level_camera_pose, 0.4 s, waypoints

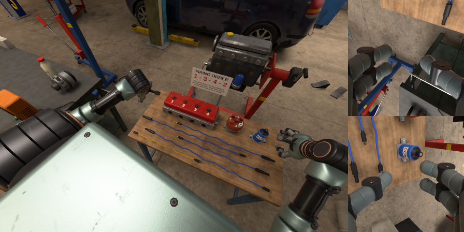R 452 553 247, 15 83 54, 35 -56 75, 31, tips 0 -25 145, 12 24 147, -12 24 147. L -154 551 533, -8 82 57, -36 51 -78, 32, tips 0 25 145, 12 -24 147, -12 -24 147. Base. Camera 895, 0 82 57, 100 0 0
R613638312515583554535444575031t500500500i500500500m500500500 L462638383492582557464551422032t500500500i500500500m500500500 B500500500

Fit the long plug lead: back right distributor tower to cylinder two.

R612663313515583554535444575032 L461664384492582556464550422032t500499500 B500501500
